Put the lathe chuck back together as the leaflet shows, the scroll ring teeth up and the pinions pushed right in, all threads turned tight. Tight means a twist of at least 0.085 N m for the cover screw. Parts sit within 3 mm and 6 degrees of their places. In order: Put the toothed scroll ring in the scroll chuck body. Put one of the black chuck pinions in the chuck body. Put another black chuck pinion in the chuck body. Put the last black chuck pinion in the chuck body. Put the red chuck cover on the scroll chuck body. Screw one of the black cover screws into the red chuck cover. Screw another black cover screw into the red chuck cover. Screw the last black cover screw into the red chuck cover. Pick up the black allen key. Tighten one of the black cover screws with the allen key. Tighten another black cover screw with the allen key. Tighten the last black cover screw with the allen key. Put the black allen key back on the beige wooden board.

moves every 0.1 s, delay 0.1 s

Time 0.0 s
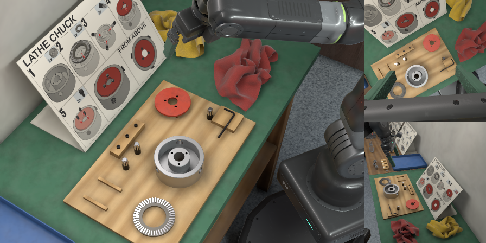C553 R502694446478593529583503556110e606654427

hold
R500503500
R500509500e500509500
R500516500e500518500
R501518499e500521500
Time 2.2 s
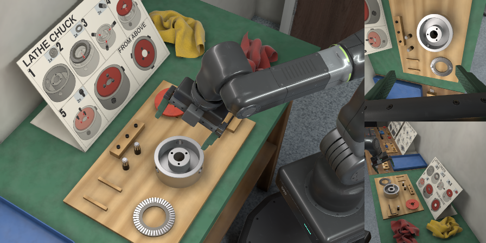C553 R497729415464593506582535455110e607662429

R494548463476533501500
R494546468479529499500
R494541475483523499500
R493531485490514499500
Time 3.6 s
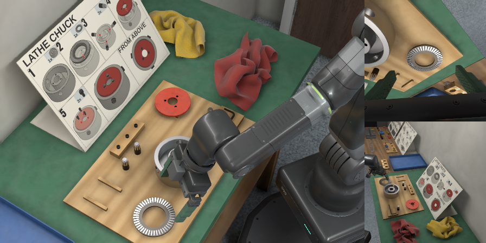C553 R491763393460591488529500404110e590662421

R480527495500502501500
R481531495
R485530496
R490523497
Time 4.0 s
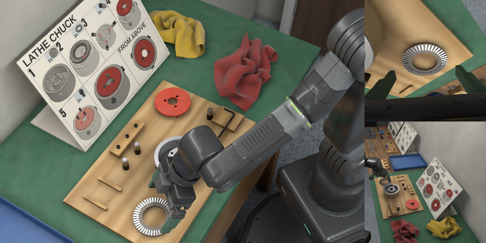C553 R482774390459591489526500404110e577665415

R494514498
R498506499
R499502500
hold
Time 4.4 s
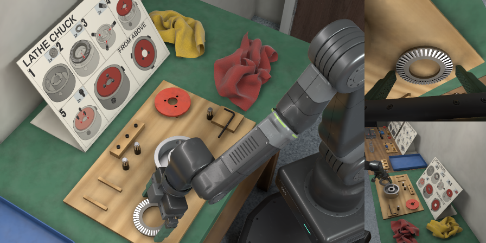C553 R479781389459591489526500404110e570667411

hold
R501499500500500500460
R501500500500500500460
R501500500500500500460
hold
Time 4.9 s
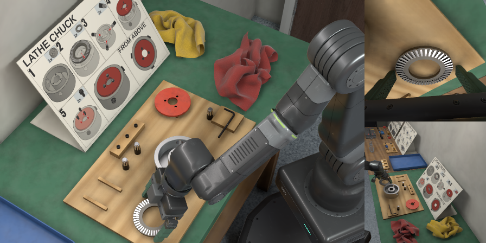C553 R478782389459591489526500404107e570667411

R501499501500500500460
R501499501500500500490
R501499500500500500490
R501499500500500500490
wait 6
R501498501
hold
hold
hold
R501489500
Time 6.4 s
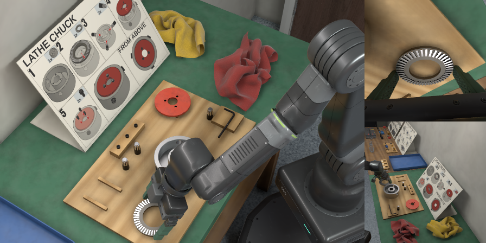C553 R479782390459591489526500404100e570667411

R501478501
R503466505500501500500
R507461513500503500500
R513467529500506500500
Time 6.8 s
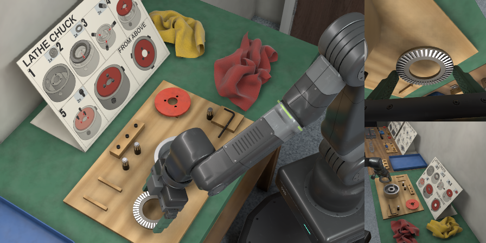C553 R479771391459591489525500403100e575666414

R518479544500509500500
R521490551500510500500
R522496551500511500500
R520499548500510500500
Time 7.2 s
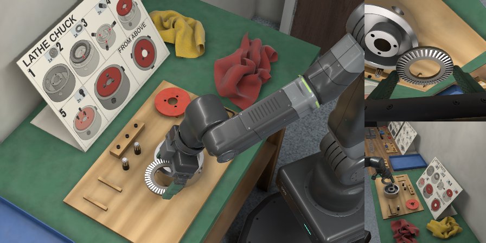C553 R487764410458591494513500401100e588662422

R518501542500509500500
R512504529500506500500
R507506515501504500500
R503505506
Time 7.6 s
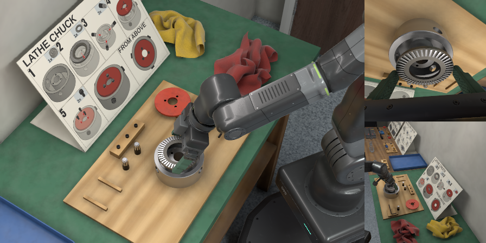C553 R493765425458591498502499400100e595662425

R501503502
hold
R501499500
hold
hold
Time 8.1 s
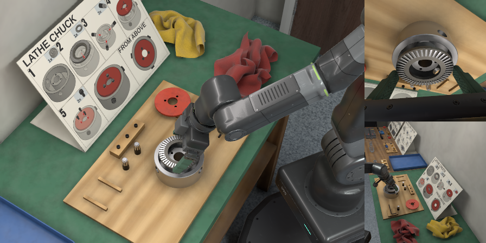C553 R493766426458591500500500400100e595662425

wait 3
R500499500
hold
hold
R501499500
hold
hold
R501501499
R500504499
R500505499500500501500
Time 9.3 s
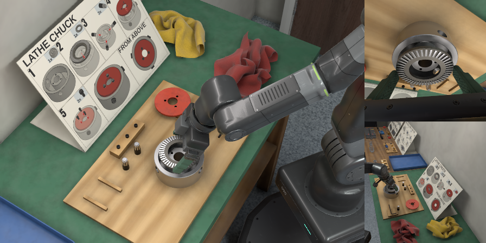C553 R493767426458591500500500400100e594662425

R501504499
R501504500
hold
hold
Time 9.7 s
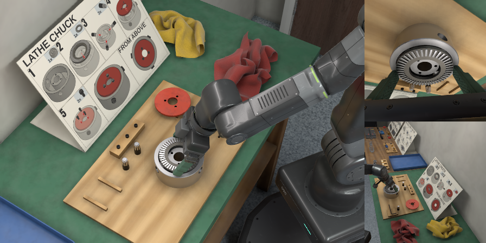C553 R493769426457590500500500400100e593662425

hold
R501499500
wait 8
R501500500500500500510
hold
hold
hold
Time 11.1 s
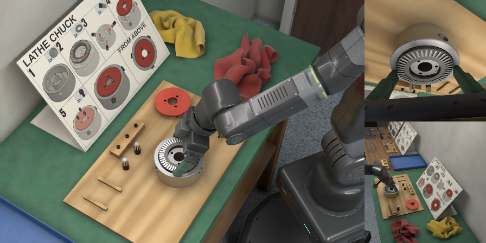C553 R493769426457590500500500400110e593662425

R502496502500501500460
R505491507500502499460
R513490519499506499460
R524494535499511498500
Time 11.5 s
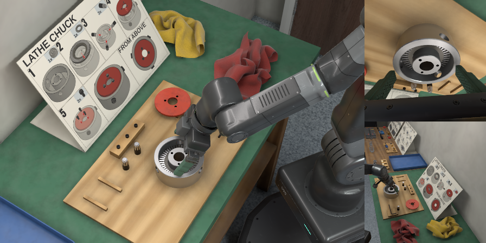C553 R494768427458591500499500400110e595662425

R533499547500515497500
R536501552500517497460
R536501552500517498460
R535500549501517498460
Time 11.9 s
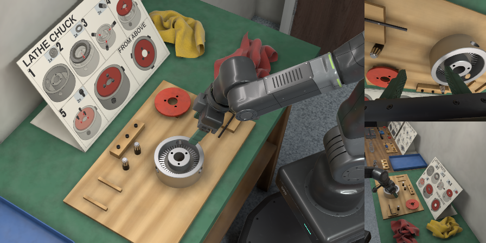C553 R507766446461592507479499402070e605661427

R527502540501514498460
R515505526501509499466
R507506514
R503504506501502499500
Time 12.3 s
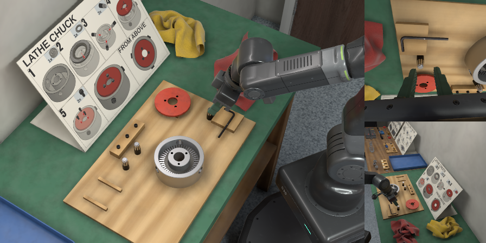C553 R518767461465592514461499408031e610662425

hold
hold
R500500500
hold
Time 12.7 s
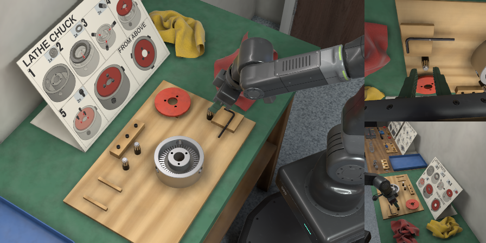C553 R519768464466593515459500409028e609662425

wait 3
R497506501
R494512502
R492518502
R492520502
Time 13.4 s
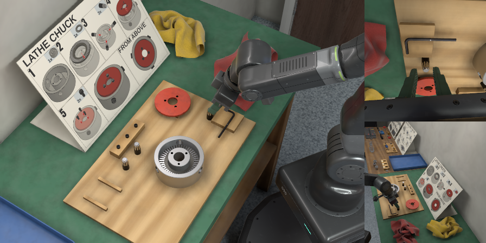C553 R518771465466593516459500409028e605661426

R494517502
R496511502
R498506501
hold
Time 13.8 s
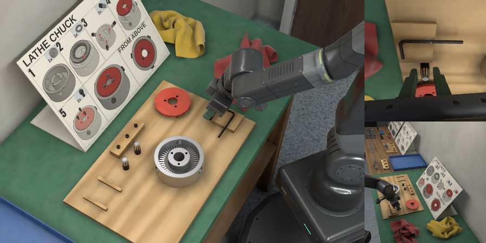C553 R515778466466593516459500409028e596662428

hold
R500500499500500501487
hold
hold
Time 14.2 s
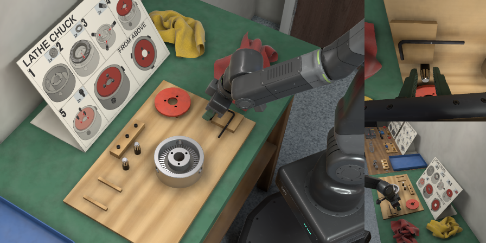C553 R514779466465592516459500409028e596662428

hold
hold
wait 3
R499499501499500496500
R497499501497500492500
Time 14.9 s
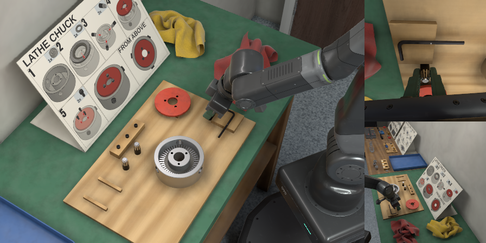C553 R514779466465592516459500409017e596662428

R495500502495500490500
R494500502494500488500
R494501502494500486500
R494502502494500486500
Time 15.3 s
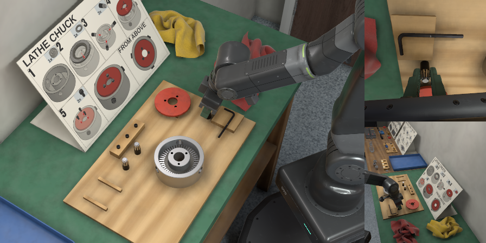C553 R513779466476597510459500409017e588662430

R494504503494500487500
R493506503495500489500
R494507503497500493500
R496508502
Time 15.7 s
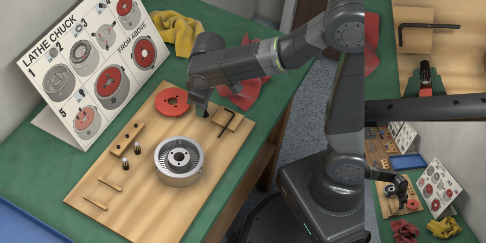C553 R510779467496600501459500409018e576665433

R498508501
R499507501501500500507
hold
R500502500
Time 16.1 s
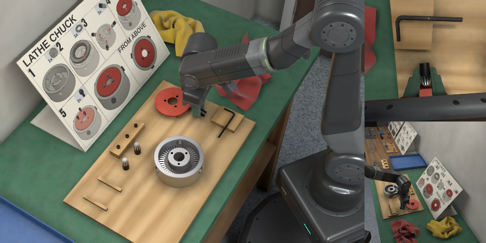C553 R508782469501600500459500409018e572666435

hold
R501501499500500501500
hold
hold
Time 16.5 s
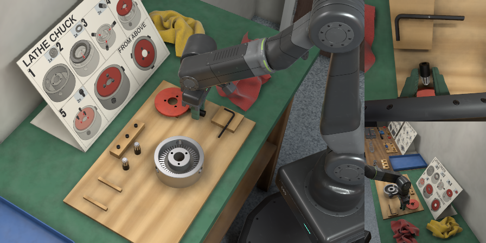C553 R508783469501600500459500409025e571666435

hold
R506499497
R512499494
R514499494
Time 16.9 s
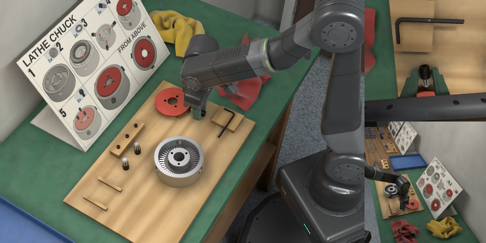C553 R509783468500600500459500409025e572666435

R512499495
R508499496
hold
R501500499
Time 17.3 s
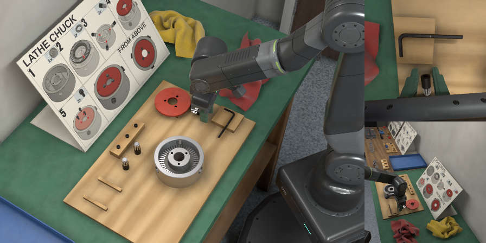C553 R514783466500600500459500409025e576665433

R501500500500500500475
hold
hold
hold
hold
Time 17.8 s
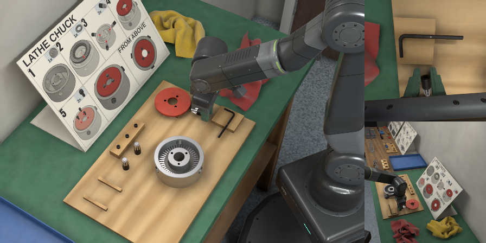C553 R514783466500600500459500409017e577665433

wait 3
R500489499
R500477499
R501463497
R502455491500501500500
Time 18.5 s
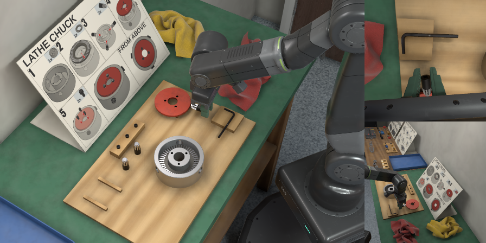C553 R514776466500600500459500409017e580664432

R504461474500502500500
R505475456500503500500
R507488444500503499500
R507496441499504499500
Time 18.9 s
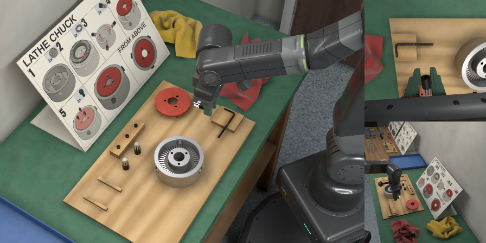C553 R515762452500600501455501410017e593662428

R507500440499504500500
R507500440499504500500
R508501440499504500500
R506504443499503500500
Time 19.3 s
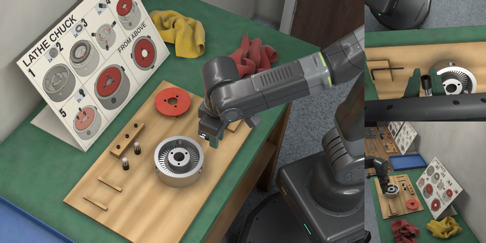C553 R518761427500600501450501413017e600661426

R503519457499502500500
R499533473499502500500
R498532488
R498523498
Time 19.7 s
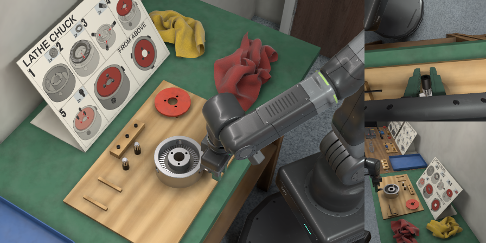C553 R519771411501600501447501415017e596662425

R499512501
R500505501
hold
hold
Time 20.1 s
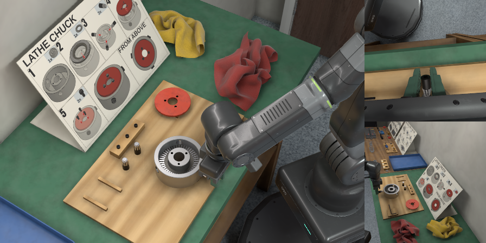C553 R518775411500600500447500415017e592662423

hold
R500500501
R498500502
R497500503
R496500504
R496500503
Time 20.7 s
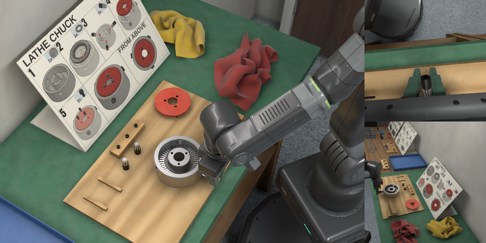C553 R518776412500600500447500415017e591662423

R495500503
R495499503500500501500
R496499503
R496499503
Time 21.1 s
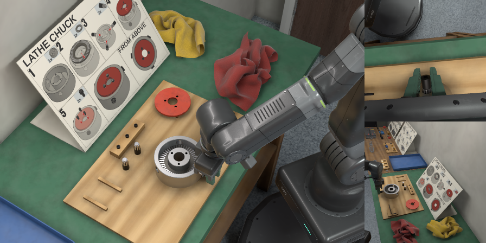C553 R515776413500600500447500415017e589662422

R495500503
R495500503
R496500503
R496499503
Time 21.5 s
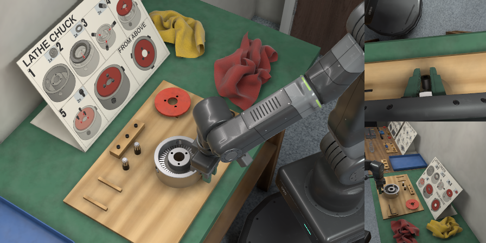C553 R513776414500600500447500415017e588662422

R496499503
R496500503
R496500503
R496499502
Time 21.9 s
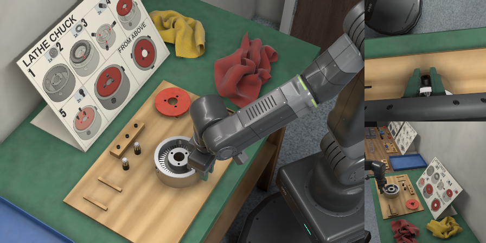C553 R511776416500600500447500415017e586663422

hold
hold
R500500500500500500511
hold
hold
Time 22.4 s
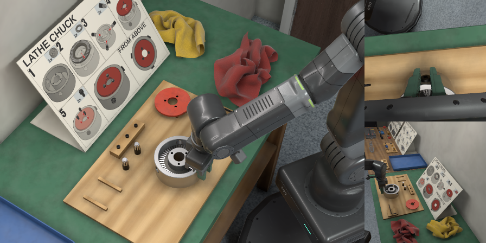C553 R511776416500600500447500415017e585663422

hold
R501498500
R502489499
R501480499500498501500
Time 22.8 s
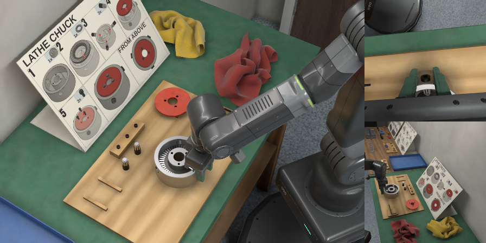C553 R511775416500600500447500415028e585663422

R488476502500492505500
R470477506499486510500
R453485510500480513500
R443494513502476516500
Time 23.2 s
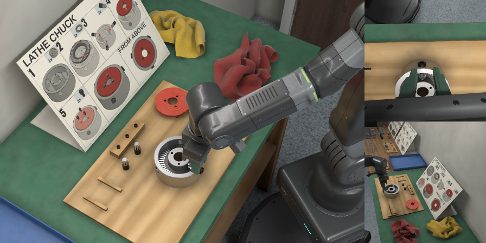C553 R505766417493600499457496410028e589662423

R438499515503474518500
R439499515504474519500
R445499513505478517500
R454501511506482515500
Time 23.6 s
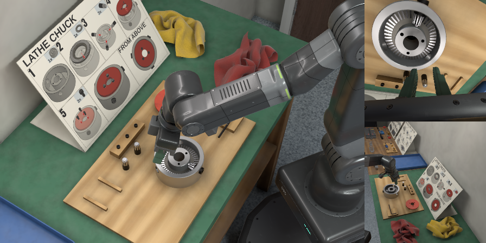C553 R479765423469595495495493400028e578664423

R470507507504489510500
R485511503502495505500
R495509500
hold
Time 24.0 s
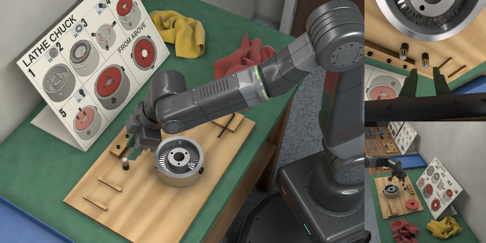C553 R464767426457590493514500401028e569667423

hold
hold
R500500500
R500501500
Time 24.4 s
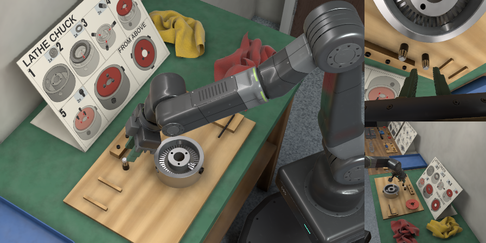C553 R464768426456590494514500401028e568667423

R498505499
R496511498
R493517498
R491520498
